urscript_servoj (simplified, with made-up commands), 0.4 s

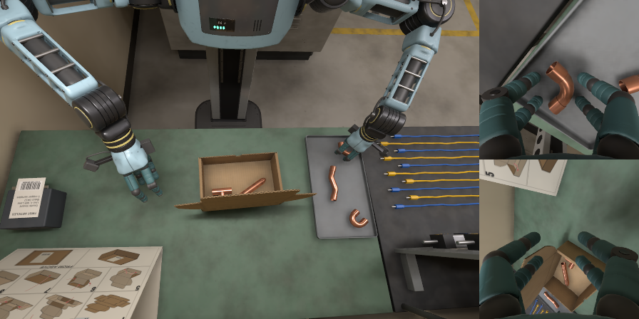R joints 120 66 -122 116 -97 52 31, 536 -231 197, 50 21 -84, -78 -32 -55, 46, tips 19 -31 131, 19 32 131, -19 31 131, -19 -31 131. L joints 47 85 -69 111 -102 72 -19, 383 401 20, 0 0 -100, 69 -73 0, 46, tips 19 31 131, 19 -31 131, -19 -31 131, -19 31 131. Torso joints 720. Base. Camera 667 -48 795, -31 7 -95, 4 100 6
right: servoj([2.1008, 1.1440, -2.1289, 2.0262, -1.6985, 0.9004, 0.5409])
right: rq_move(149)
right: set_thumb([0.019, -0.031, 0.131])
right: set_index([0.019, 0.032, 0.131])
right: set_middle([-0.019, 0.031, 0.131])
right: set_ring([-0.019, -0.031, 0.131])
left: servoj([0.8268, 1.4864, -1.1983, 1.9449, -1.7716, 1.2504, -0.3321])
left: rq_move(151)
left: set_thumb([0.019, 0.031, 0.131])
left: set_index([0.019, -0.031, 0.131])
left: set_middle([-0.019, -0.031, 0.131])
left: set_ring([-0.019, 0.031, 0.131])
set_torso([0.720])
set_base([0.000, 0.000, 0.0000])

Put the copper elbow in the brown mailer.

right: rq_move(148)
left: rq_move(185)
left: set_thumb([0.019, 0.023, 0.131])
left: set_index([0.019, -0.023, 0.132])
left: set_middle([-0.019, -0.023, 0.131])
left: set_ring([-0.019, 0.023, 0.131])
